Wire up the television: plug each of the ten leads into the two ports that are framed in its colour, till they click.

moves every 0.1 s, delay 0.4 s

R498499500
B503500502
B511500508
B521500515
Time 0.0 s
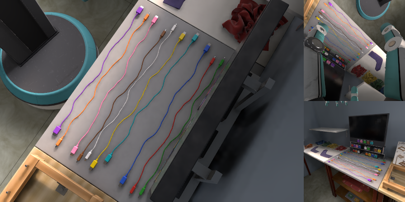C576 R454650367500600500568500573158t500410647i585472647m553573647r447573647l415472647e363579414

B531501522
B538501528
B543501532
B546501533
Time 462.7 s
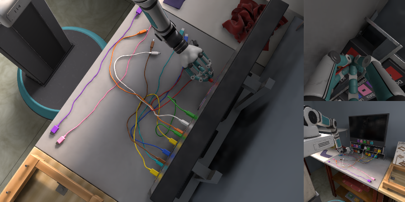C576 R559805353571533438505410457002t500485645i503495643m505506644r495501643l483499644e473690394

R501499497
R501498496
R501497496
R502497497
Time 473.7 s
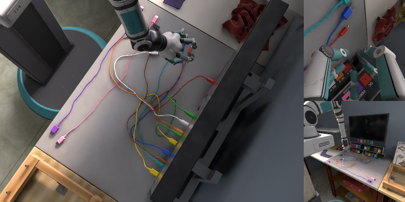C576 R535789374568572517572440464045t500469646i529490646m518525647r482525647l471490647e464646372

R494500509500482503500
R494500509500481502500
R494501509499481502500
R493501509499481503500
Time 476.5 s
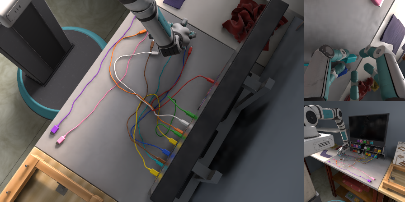C576 R532809403524579557579451535045t500469646i529490646m518524647r482525647l471490647e471669378

Rt500496500i489504500m494491500l500498499
Ri495502500m496495500r504495500
Ri495502499m497497499r503496499
R498500500t500505499i496501497m497496497r503495497l508501498
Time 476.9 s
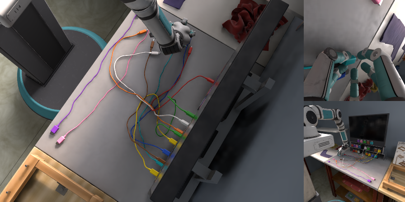C576 R533810403524579557579451535026t500477647i520493647m512516647r488516647l477496648e471670378

Rt500509498i491503494m494492494r506492494l513503495
Rt500512496i488504492m492489491r508489491l517504492
Rl516501492
Rt500509496l516499493
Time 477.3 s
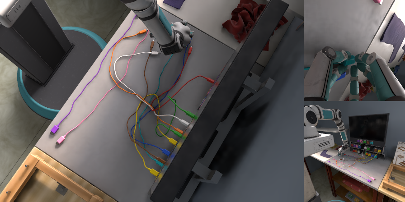C576 R533810403524579557579451535017t500475646i513496646m507510646r492510646l477494647e471670378

Ri490505494
Rl515498493
hold
hold
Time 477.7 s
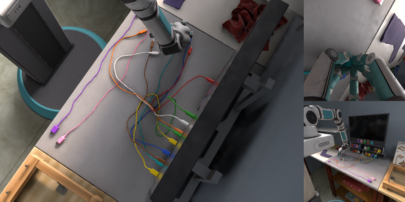C576 R533810403524579557579451535010t500479646i510495644m505507643r493507644l480499645e471670378

R497490497500501500500t500512493i487508490m491489491r510489490l519498490
R495480494t500513493i486508489m491488490r510488489l520498489
R493470489500504499500i486507490m491488490l520497490
R488466484501507500500t500514493l519496491
R482464478502511500500
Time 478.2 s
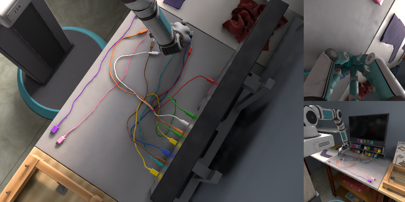C576 R532810403524579557580451535010t500479646i509495644m505506643r493507644l481499645e471669378

R477465473503515500500i492507494r510489491l518495491
R475470471504517500500
R476475471504518500500
R476479472504519500500
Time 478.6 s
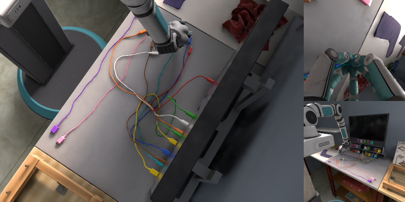C576 R529798397529578555582450528009t500479646i503495640m505506643r494505643l483500645e467654374

R476481472503519500500t500515492l518494491
R477482472503518499500
R478483471503518499500
R478483471504519499500l518493491
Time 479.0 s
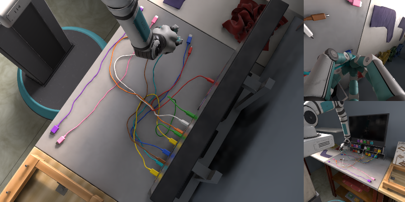C576 R519785385543575550586449503009t500479646i502495640m505505643r494505643l483500645e460641366

R478483470503519498500
R478484470503518498500
R478484470503518498500
R479484470503519498500i495506496l518492491
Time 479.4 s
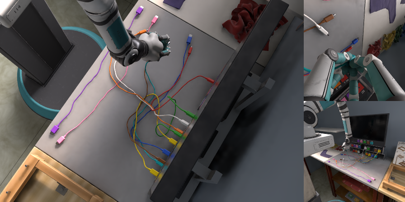C576 R510778372556573539583449476009t500479646i501495639m505505643r494505643l483500645e452633359

R480484469502519498500
R482484468502519497500
R483483467502518497500
R485483466502518497500
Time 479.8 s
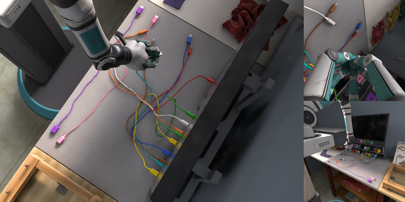C576 R502771358567569525571449452009t500478646i501495639m505505643r494505643l483499645e443626353

R488482464502519497500
R492482462502519497500i495507496l518491491
R494482461501519497500
R498482459500519497500
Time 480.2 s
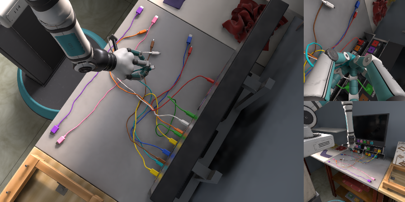C576 R494764343575566507553448433009t500478646i501495639m505505643r494505643l482499645e435621349

R501483456500519496500
R506484453501519496500
R510488452501518497500
R514502454500517497500
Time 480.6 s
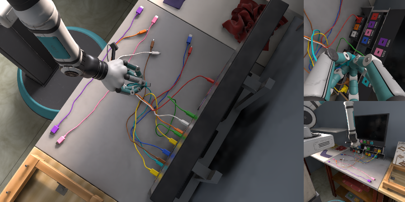C576 R492756326577563487529448419009t500478646i501495638m505505643r494505643l482499645e429617349

R517515458499515497500
R520516464499511498500
R521511471499507499500t500516491i496506497l518491492
R519507480
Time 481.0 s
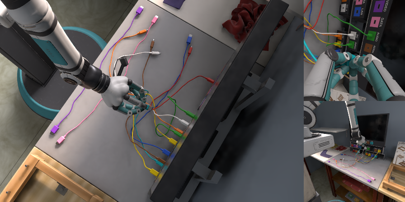C576 R495751305574559467503449414009t500478646i500495638m505505643r494505643l482499645e429618348

R514506488500502500500
R507503494
hold
hold
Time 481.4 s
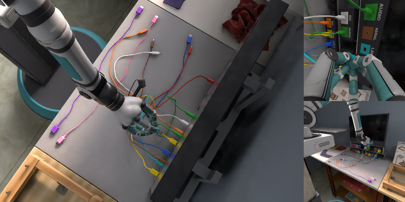C576 R504757290570557457490448415009t500478646i500495638m505505643r494505643l482499645e435627344

hold
hold
hold
R500500501
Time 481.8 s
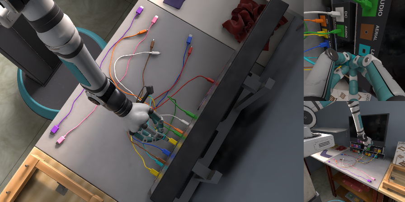C576 R507758287569557456488448415009t500478646i500495638m505505643r493505643l482498646e437629344

hold
R499499501
hold
R499499501
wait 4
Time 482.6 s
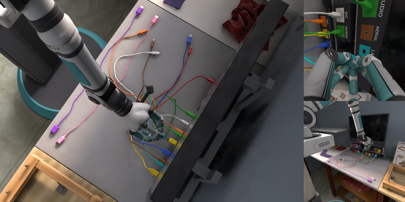C576 R508759288569557456488448415009t500478646i500495638m505505643r493505643l482498646e437629344

R503497497499498502500
R507496495498496504500
R510495493498495505500
R511495493498496505500
R510495493498497503500
R508497495
R506499496
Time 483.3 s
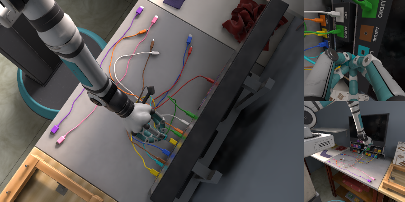C576 R510758286569559457494446416009t500478646i500495638m505505643r493505643l482498646e437629344

R504499497
R503499497
R503499498t501517490i497507497l518490491
R502498498500500500500i496506497l518491492
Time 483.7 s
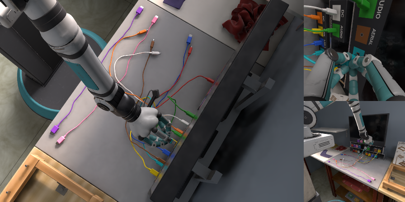C576 R514757283568560459499444417009t500478646i500495638m505505643r493505643l482498646e438629344

Rt501517490i497507497r510492492l519490491
hold
Rr511490491l518491492
R501498499499500500500
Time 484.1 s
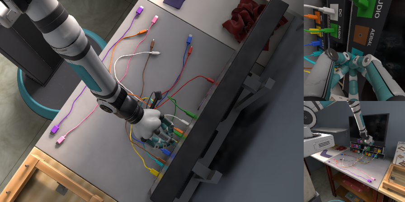C576 R516757283568561459499445417009t500478646i499495638m505505643r493504643l481498646e438630344

R502497500497500501500t501517491r510491492
R504496501495500502500
R504497501494500503500
R504498501495500503500
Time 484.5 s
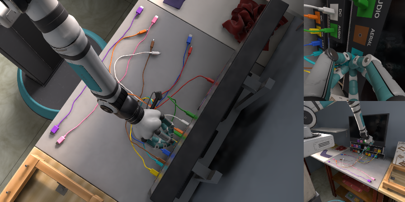C576 R516757282567561459499445417009t500479646i499495638m505505643r493504643l481498646e438630344

R503499499499500500500
R501499497504500496500
R500499495507500494500
R500497496507500494500i497506498r511490490l519493492
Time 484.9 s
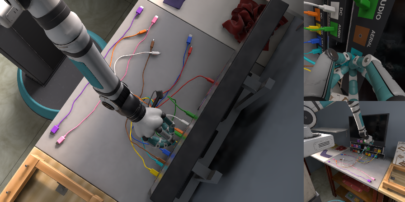C576 R516757283565561455502439420009t500479646i499495638m505505643r492505644l481498646e440629346

R501496497506500495500
R502497498
R503498499499499500500i498507498l519491491
R504499500495499502500
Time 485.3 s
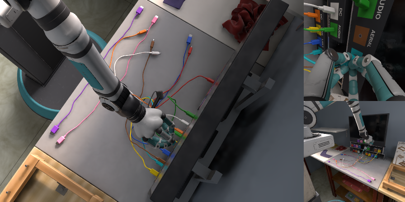C576 R516757282567561459499445417008t500479646i499495638m505505643r493505644l481498646e438630344

R504499501493500503500r510491492l520491491
R503498500493500503500
hold
Ri497506497r511490490l519493491
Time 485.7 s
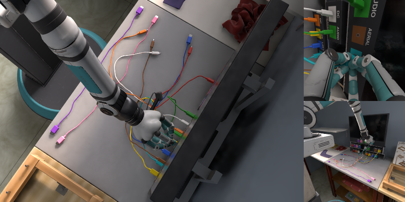C576 R516757282568562461499447415009t500479646i499495638m505505643r493504644l481498646e438630344

hold
hold
R502497499499500500500
R503496499497500500500
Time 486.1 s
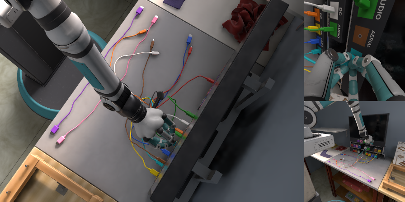C576 R517757282566561456501441419009t500479646i499495638m505505643r493505644l481497646e439630345

R503496500495500502500t501517490r510492492l520492491
R504498501493500503500r512490490l519493491
R504500500496500501500t501516491r510492492l520492491
R502500497503500497500
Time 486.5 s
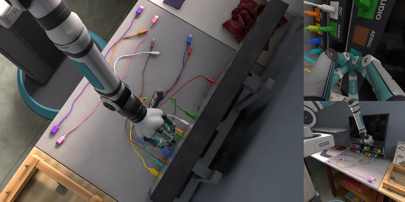C576 R517756282565561455502440420009t500479646i499495638m505505643r492504644l481498646e439630346

R500499495509500493500
R500497493511500492500
R500496495510500492500t501516491i498507498r512490490l520492490
R502496497508500494500
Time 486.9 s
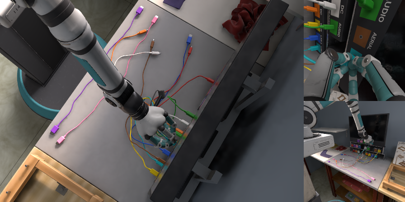C576 R517757283564561454502438422008t500479646i498495638m504505643r492505644l480497646e440630346

R503498499503500497500t501516491l519492491
R504499501495500502500
R505499501491500504500
R504498500491500504500t501516491r510492492l519491491
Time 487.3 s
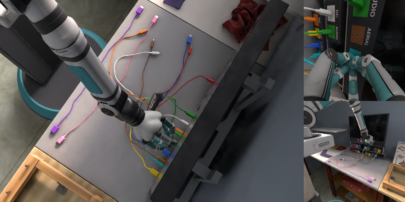C576 R517756282570561463497450413008t500479646i499495638m505505643r493504643l481498646e437630343

R503498499494499503500
Rt501516491i498506498r512490490l519493492
R503498498499500499500
Rt501516491r510492492l520492491
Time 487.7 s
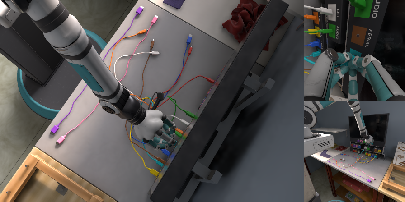C576 R517757282566561457500443418008t500479646i498495638m504505643r492504644l481497646e439630345

Rt501516491r512490490l519493491
Rt501519489i497507497r512489489l520493490
R503498498498500497500t501523486i492508493m487484485r516485484l526495486
R503498498496500494500t501523485i491509491m487484484r515486485l528494484
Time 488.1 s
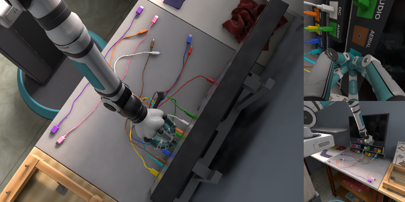C576 R517757282566562456501441419008t500479646i498495638m504505643r492504644l480497646e439630345

R503498498496500494500t501522486i491509492m487484484r515485484
R504497497t501521487r516485484
R506497497
R507498497499500498500
R508499495
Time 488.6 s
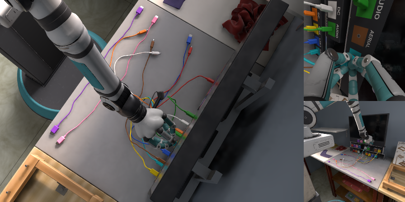C576 R517757282568558455499439421008t500479645i498495637m504504642r492504643l481498646e440631345

R508499494
R510498493t500519489r517484483l528505481
R511498491
R512498492
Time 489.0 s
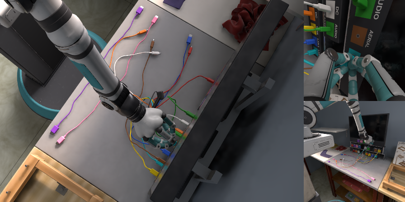C576 R517757282569557454498439421008t500479645i498495637m504504642r492504643l481497646e440632345

R511500493
Rt500512493i499508498m485491488r510484486l523498486
R504500495
Rr509486487
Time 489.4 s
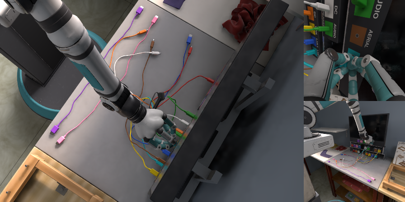C576 R519756281569556454498439421004t500482644i492495633m506499640r497505642l484503643e441633344

hold
Rt500512493i499504500m489491489l522501486
R503499496t500508495i504502503m492495492r506491491l518500489
R503499498t500498500i518497510m502508501r496504500l504497497
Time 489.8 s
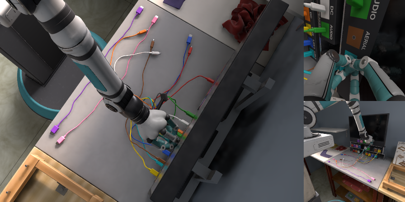C576 R521756281569556454498439421001t500486642i490495631m506496639r499503640l485504643e441633344

R501499500498500498500t500488504i532493515m511522507r487518506l490493503
R498499500496499497500t500485505i535491516m514526508r484520507l486492504
R496500501495498496500t500487504m514528508l487491505
R495502502494498495500t500495501i517502505m513527508r491511503l489491504
R493502503493498494500t500499500m511526507r496505502l494492502
R491501504492498494500t500501500m509524506r499502501l499491501
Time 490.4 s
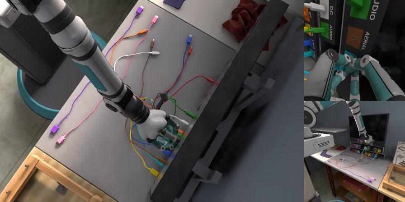C576 R520756281570554454497437422014t500478645i502491637m510501640r494511642l481504643e441633344

R490502505492498494500m507521505r501500500l503496500
R489503505492498494500t500501500m505513502r501499499l503499499
R490503505493498494500t500505500i497502501m497494500r503496500
R491503505495498495500t500508500i493503500m493485498r505493500l501501499
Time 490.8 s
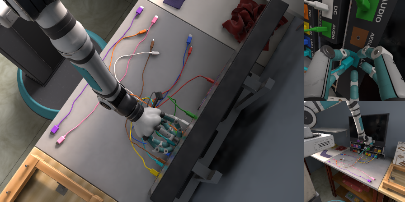C576 R517757283575544451494430428043t500470647i526490646m518523645r482524647l469492647e441637342

R494501503497499497500t500510500i490503500m493485498r506491500
Rt500511500i489503500m494488499r507491500
Rt500506499i495502499m494490499r504495499
Rt500505499i494502499m493490499r504495499
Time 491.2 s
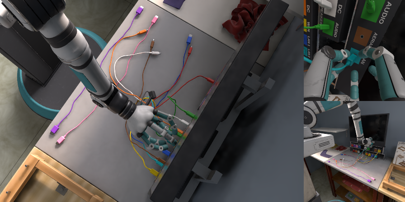C576 R514759285580532450490424436046t500474647i526492647m521533648r484522647l471490647e441642339

Rt500502499i498501499m496494499r501498499l501501500
Rt500505498i494502497m498497497r504495497l506502498
Rt500508496i489503494m496495495r506491494l512504495
R501499499t500511494i487504492m494492493r508488491l514505493
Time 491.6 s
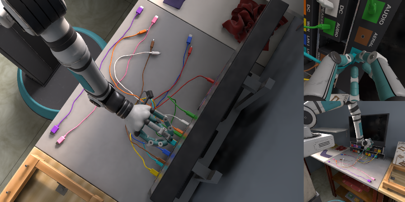C576 R513759285581530450489423437020t500484647i516495647m513518647r491513647l472490646e441643339

R503499498t500510494i491503494m496494495r507489492l509503495
R505499497m497496497r507489493l505502498
R506499495t500512494i491503495m497495497r508488492l506502498
R508499494t500513493i489504494m496494497r509487491l507503497
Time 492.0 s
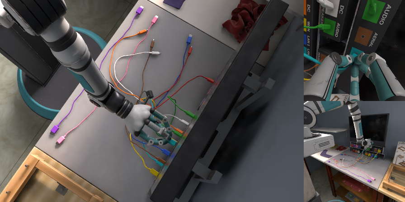C576 R513759285581530449489423437011t500486646i508497643m508512643r493511645l480493643e441643339

R509499493
R511499492m496494496l508502496
R513500491r509486490
R515499491
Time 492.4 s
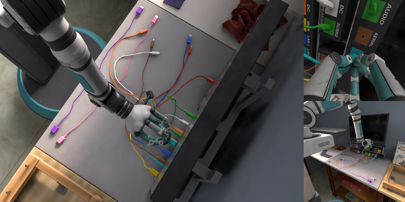C576 R513759285581530449490423437009t500486646i508497643m506510641r493510645l482494642e442643339

R513500491
R500502498500500500500
R500502498
hold
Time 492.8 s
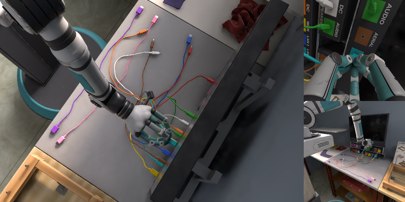C576 R515759285581530450490423437009t500486647i508497643m506509641r493510645l483494642e442643339

hold
hold
hold
R500501498501500501500t500511493i491503494m498496498r507488492l505502497
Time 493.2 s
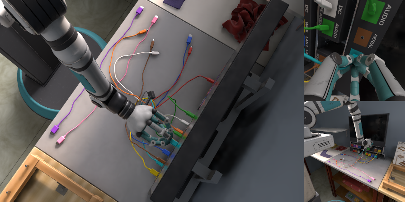C576 R514759285581530450490423437009t500486647i508497643m506509641r493511645l483494642e442643339

R499500499t500501497i502499499m503504502r500498497l499500501
R497500500501500502500t500489500i515495503m509512505r492509501l491497504
R494499502502500503500t500485501i519494504m511514505r489513502l489497505
R491496505503500504500t500486501r489514503
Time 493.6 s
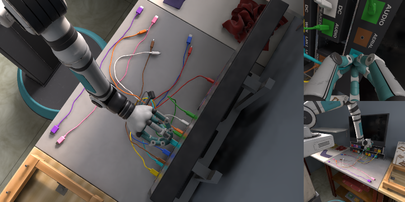C576 R514759285581531450490423437009t500486647i508497643m506509641r494511645l483494642e442643339

R489493507503500505500t500493500r494508501
R487491508504500507500t500498500r498503500l498499500
R486486509506500509500
R484475511507500511500
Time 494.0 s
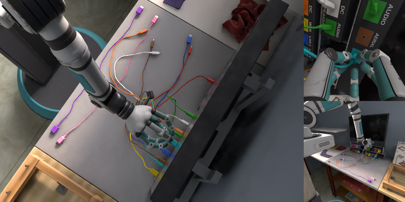C576 R513759285580535451493425435038t500472647i524492646m515521646r485521646l474492646e441640339

R483466514507499512500
R484470527507497512500
R486481540507495511500
R489496547505493509500
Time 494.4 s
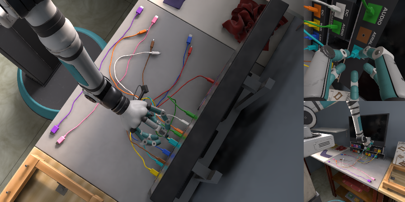C576 R507753289574549454503430429043t500470647i527491647m517524647r483524646l472491647e435626345

R493509549503492506500t500502500i498501500m499499500r500499501l501501500
R495520549502492504500t500501500i498501499r500500501l501500500
R495525547502492503500t500505498i493502497m496495498r503495498l506502498
R494528545502492503500t500501500i499500500m499499500r501498500l501500500
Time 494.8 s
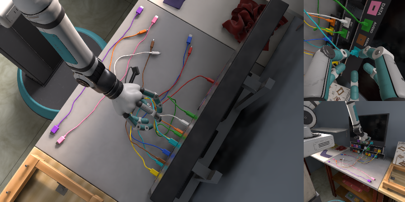C576 R500745305568564464518438424043t500470647i528491647m517524647r483524646l472491647e428611356

R495529544502492503500t500502499i497501499m498497499r503497498l503501499
R495529544502492503500t500506497i492503496m495493496r506492496l508503496
R494529544501492504500t500501500i499500500m499499500r501499500l501500500
R495529544501493504500t500504499i495502498m497495498r503495498l506502498
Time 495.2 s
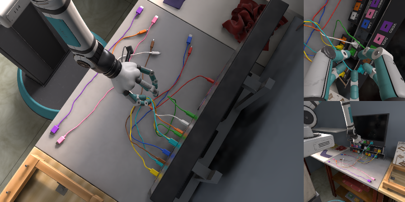C576 R498755326567569474531441425036t500474646i523492645m515521646r484521646l475492646e435614359

R495528545501493503500t500496502i506498503m504505503r497504503l495498503
R494528545501492503500m503504502
R494528545501492503500
R495528544501493503500
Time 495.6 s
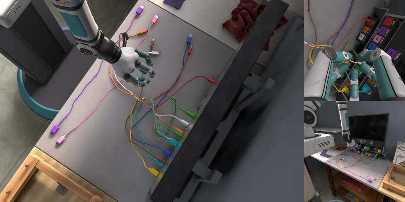C576 R496769345566573482542445428029t500477645i520494644m512517645r487518645l479493644e445622362

R495529543501493503500
R495529537501493503500
R496528530501494503500
R497525520
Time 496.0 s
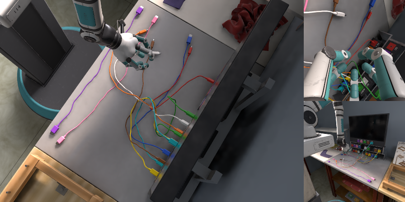C576 R494781365564576490552448433036t500473646i525492646m515521646r485521647l475492647e457632370

R497521512500498501500
R498512505
hold
hold
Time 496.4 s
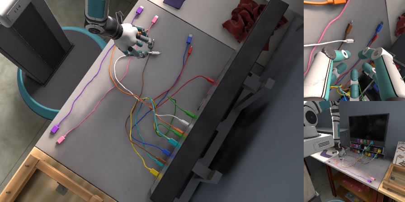C576 R493794379561579496560450437037t500473646i525492646m515521646r485521647l475492647e465643379

R499499499
hold
hold
hold
